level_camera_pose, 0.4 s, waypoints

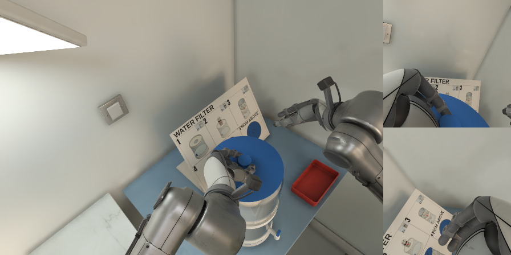R 181 498 450, -74 61 27, 56 34 76, 27, tips 15 29 134, 25 72 136, 6 72 136, -11 73 131. L 61 495 321, 65 59 49, 60 0 -80, 14, tips 15 -30 134, 17 -72 135, 7 -48 75, -11 -44 66. Base. Camera 889, -10 74 67, 99 14 0
R545625362426561527556534576027t500500500i500500500m500500500r500500500 L515624330565559549560500420014t500500500i500500500m500500500r500500500 B500500500

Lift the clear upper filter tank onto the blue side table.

R542627359426561527556534576027 L496614321567559545556500417001t504465485i505535484m500500495r500498495
